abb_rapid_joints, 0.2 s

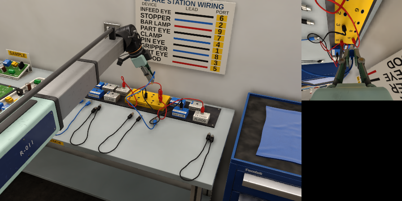R joints -5 92 206 206 -22 -77 81, 984 -8 147, 29 -35 -89, 93 31 18, 13. Torso joints 684. Base. Camera -130 -475 753, 79 33 -52, 39 -92 1
MoveAbsJ [-4.7,92.4,205.8,205.8,-22.3,-76.9,80.6], vmax, fine, tool0;
g_MoveTo 13.4;
Set_torso [683.8];
Set_base [0.0,0.0,0.0];

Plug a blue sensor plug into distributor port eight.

MoveAbsJ [-6.1,89.7,225.0,225.0,-27.3,-76.6,68.0], vmax, fine, tool0;
g_MoveTo 0.0;
